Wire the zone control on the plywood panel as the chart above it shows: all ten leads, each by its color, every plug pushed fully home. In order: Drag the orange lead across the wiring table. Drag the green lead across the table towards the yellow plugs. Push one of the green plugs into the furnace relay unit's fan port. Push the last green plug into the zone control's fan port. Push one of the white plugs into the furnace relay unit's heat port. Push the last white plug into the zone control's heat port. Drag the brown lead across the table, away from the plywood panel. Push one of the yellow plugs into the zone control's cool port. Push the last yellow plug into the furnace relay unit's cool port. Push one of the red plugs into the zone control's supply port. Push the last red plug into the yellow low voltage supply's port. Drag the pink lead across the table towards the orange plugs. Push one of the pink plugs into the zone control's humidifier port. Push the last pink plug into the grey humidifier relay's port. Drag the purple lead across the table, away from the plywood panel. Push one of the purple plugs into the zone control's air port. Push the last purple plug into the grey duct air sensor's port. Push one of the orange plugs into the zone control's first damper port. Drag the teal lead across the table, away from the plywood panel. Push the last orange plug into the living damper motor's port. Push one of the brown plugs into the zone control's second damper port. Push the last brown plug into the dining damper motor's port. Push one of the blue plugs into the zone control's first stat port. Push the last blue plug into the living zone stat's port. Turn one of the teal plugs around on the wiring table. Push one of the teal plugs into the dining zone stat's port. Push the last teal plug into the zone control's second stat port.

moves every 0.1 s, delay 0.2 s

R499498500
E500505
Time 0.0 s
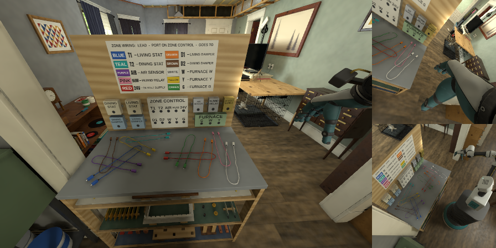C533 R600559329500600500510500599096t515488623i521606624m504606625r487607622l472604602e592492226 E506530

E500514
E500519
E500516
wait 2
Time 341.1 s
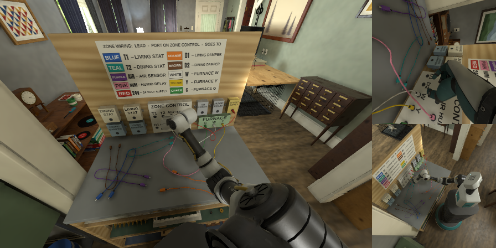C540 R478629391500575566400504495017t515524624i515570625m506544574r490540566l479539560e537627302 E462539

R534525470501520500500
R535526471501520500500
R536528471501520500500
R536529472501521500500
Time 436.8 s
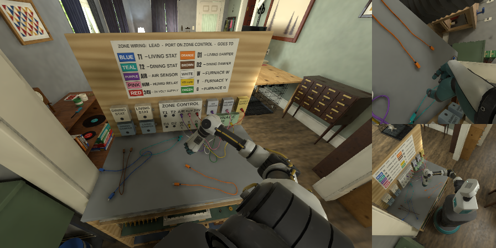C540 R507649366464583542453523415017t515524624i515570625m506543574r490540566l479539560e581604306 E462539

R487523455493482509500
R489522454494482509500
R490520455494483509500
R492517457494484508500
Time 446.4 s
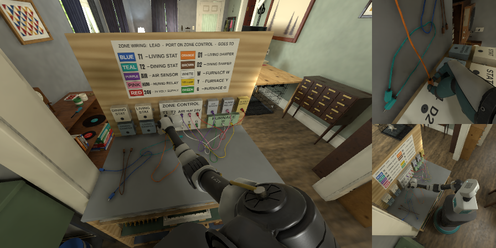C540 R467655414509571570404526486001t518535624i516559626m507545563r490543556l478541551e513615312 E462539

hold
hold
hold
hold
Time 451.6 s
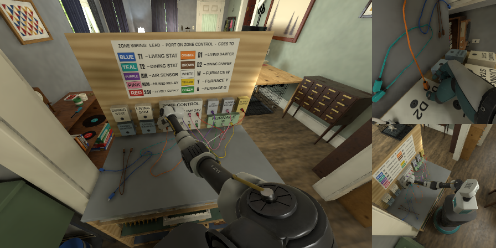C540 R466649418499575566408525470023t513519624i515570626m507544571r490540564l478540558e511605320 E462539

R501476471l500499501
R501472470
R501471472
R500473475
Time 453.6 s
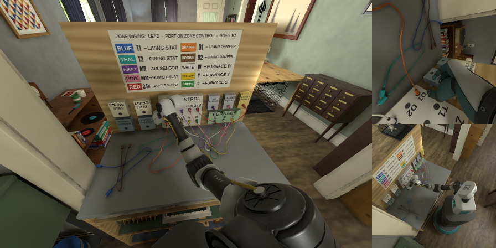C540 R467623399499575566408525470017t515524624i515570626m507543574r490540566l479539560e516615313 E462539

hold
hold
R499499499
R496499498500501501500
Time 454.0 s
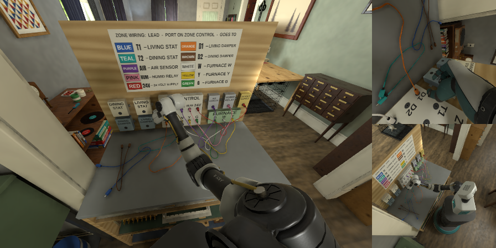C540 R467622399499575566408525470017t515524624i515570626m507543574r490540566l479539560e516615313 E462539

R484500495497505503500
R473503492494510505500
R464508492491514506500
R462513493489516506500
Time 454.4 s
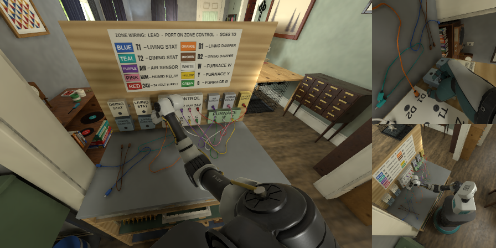C540 R464623398499577564406522473017t515524624i515570626m507543574r490540566l479539560e515615312 E462539

R461515494489516506500
R462516493489517507500
R462516492490517507500
R462516490490517507500
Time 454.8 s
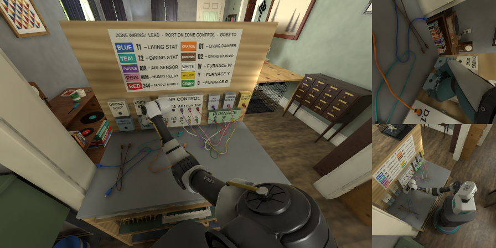C540 R450629395505585552401512490017t515524624i515570626m507543574r490540566l479539560e503612310 E462539

R462515489490517506500
R462518487490517506500
R464523482492516505500
R467530477495514504500
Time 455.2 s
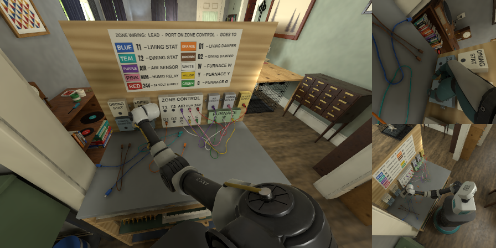C540 R436636392508592538401503512017t515524624i515570626m507543574r490540566l479539560e493609306 E462539

R473535475499510502500
R481537479501507501500
R491533489
R498524498
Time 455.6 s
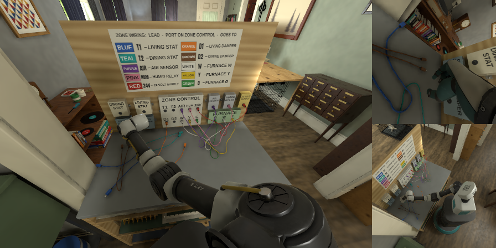C540 R424648384509595531404500529017t515524624i515570626m507543574r490540566l479539560e486609300 E462539

R501513502
R501504501
hold
hold
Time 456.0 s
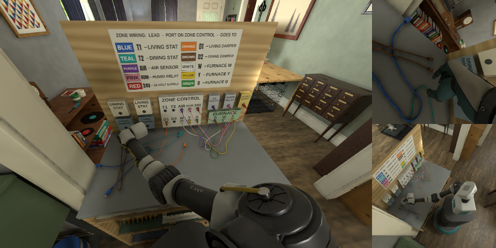C540 R423657383510595531405500530017t515524624i515570626m507543574r490540566l479539560e486610297 E462539

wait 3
Rt500498500i500502500
Rt500489502i499513502
Rt500476501i500524501
Rt500470499i500529498
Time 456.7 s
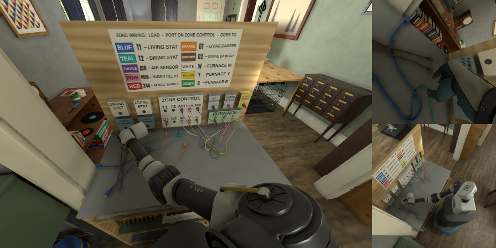C540 R423657383510595531405500530019t515523625i515572626m507543574r490540566l479539560e486610297 E462539

Rt501475497i501522496
hold
hold
hold
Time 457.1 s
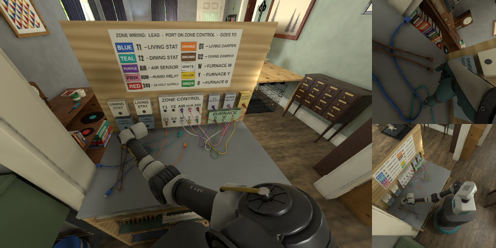C540 R423657383510595531405500530068t515491624i515603624m507543574r490540566l479539560e486610297 E462539

Rt500502501i500498501
Rt500511501i500488501
Rt500511501
Rt500513501i500489496
Ri500490488
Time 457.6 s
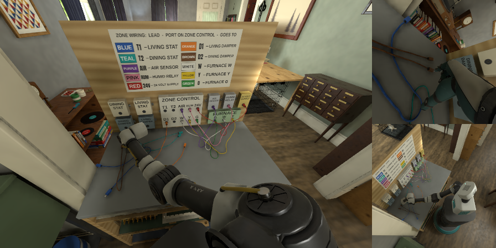C540 R423657383510595531405500530065t515491624i515598626m507543574r490540566l479539560e486610297 E462539

Ri501488483
Rt500500497i501490487
Rt500505493i501490494
Rt500510485i501490499
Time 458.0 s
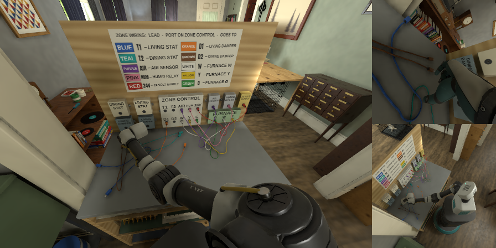C540 R423657383510595531405500530043t516504625i516580614m507543574r490540566l479539560e486610297 E462539

Rt500511484i501495500
Rt500509489i500495500
Rt501509495i500497500
Rt501510499
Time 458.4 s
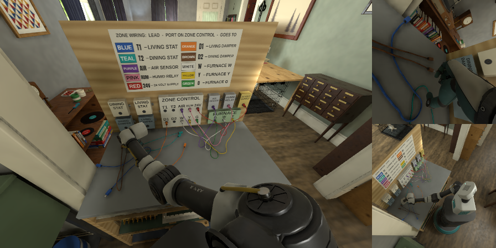C540 R423657383510595531405500530026t516515611i517569608m507543574r490540566l479539560e486610297 E462539

Rt500501499i500498499
Ri500500499
Rt501502500
hold
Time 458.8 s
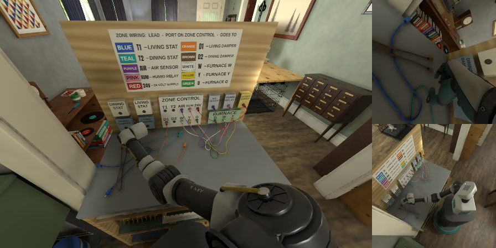C540 R423657383510595531405500530015t517524607i517566608m507543574r490540566l479539560e486610297 E462539

Rt501504500i500500501
Rt500502499i501497500
Rt499500500i500500501
Rt500501500i500501500
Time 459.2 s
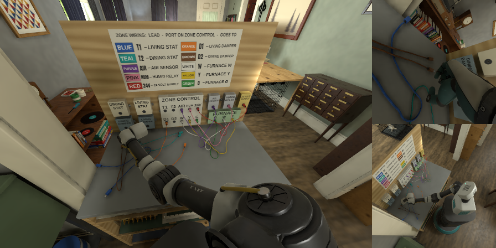C540 R423657383510595531405500530013t517526606i518565608m507543574r490540566l479539560e486610297 E462539

R502503502t500501500
R504510507
R505516511
R505517512
R504516509
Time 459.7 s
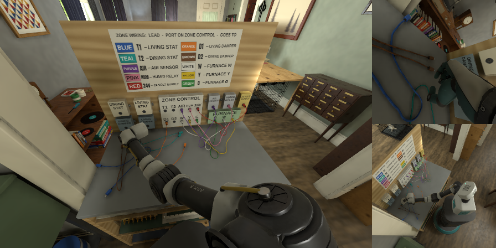C540 R423659385510594531405500530012t517527606i518566608m507543574r490540566l479539560e486610299 E462539

R502515503
R500513499
R500511498
R500509498
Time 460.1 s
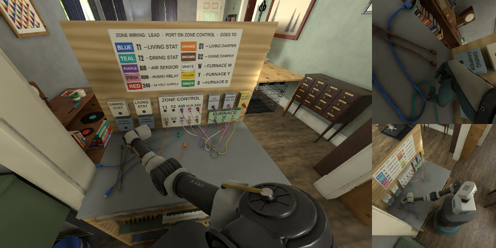C540 R425666388510595531405500530012t517528606i518566608m507543574r490540566l479539560e486606302 E462539

R500507499
R500504499
R501503498
hold
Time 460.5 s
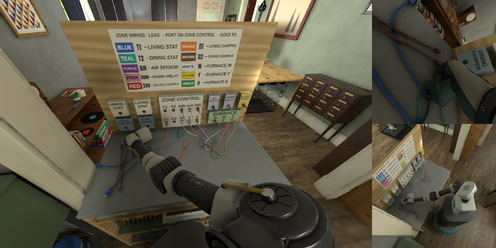C540 R425670388509594531405499530012t517528606i518566607m507543574r490540566l479539560e486605304 E462539

Ri499501502
hold
Rt501505501i500496502
Ri500496501
Ri500496501
Ri500495501
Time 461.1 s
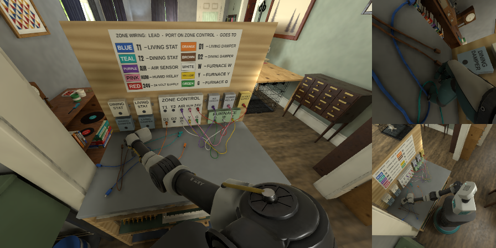C540 R424670389509594532405499530009t517530606i518564607m507543574r490540566l479539560e485604304 E462539

Rt500502500
Rt500502500i501495501
Rt500503500i501495500
Rt500503500
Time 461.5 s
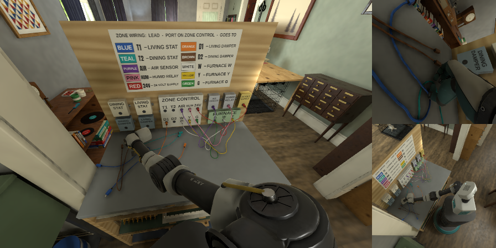C540 R424670389509594532405499530003t518533606i518559607m507543574r490540566l479539560e485604304 E462539

Rt500503500i500496501
Rt500503500i500496501
Rt500503500
Rt500503500i500496500
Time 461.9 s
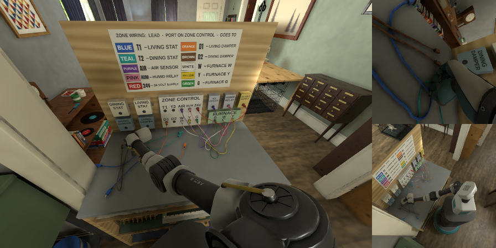C540 R424670389509594532405499530000t517537606i519554607m507543574r490540566l479539560e485604304 E462539

Rt500504500
Rt500504500i500496500
Rt500502500i501496499
Rt501505497i501495497m500500499l500500499
Rt502513492i503488492m500500497r500500497l501500498
Rt503519487i504483487l501500497
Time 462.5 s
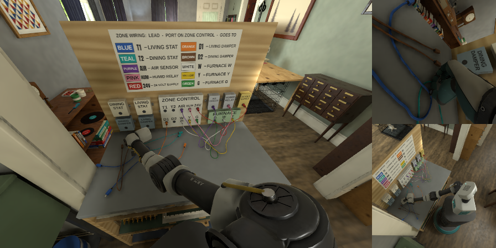C540 R424669389509594532405499530000t517539607i519552608m507543574r490540566l479539560e485604304 E462539

Rt503520487i504482487m500500497r500500497
Rt503519487m500500497r500500497l501500497
R502502497m500500497r500500497
R502497498m500500497r500500497l501501498
R502490498m500500497r500500497l500500498
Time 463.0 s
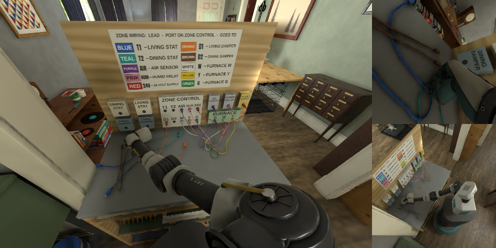C540 R424669389509594532405499530000t517540607i519552608m507543570r490540562l479539556e485604304 E462539

R502482498498500500500m500500497l500500498
R500472497496500502500t502515490i503486490m500500497r500501497l500500498
R499459494492499505500t502511494i502490494m500500497l500501498
R497449490489498507500t502510494i502491494m500501498
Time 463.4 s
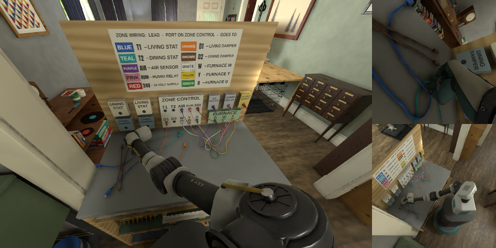C540 R425667388510595531405500530000t517540607i519551608m507544566r491540559l479539553e486606303 E462539

R496442487489497507500t502512493i502490493r499501499l500501499
R495439485490497508500t502514491i503488491r499502499l500501500
R496439485491497508500t502516490i503486490
R497438486493498508500t503517488i504485488l500501500
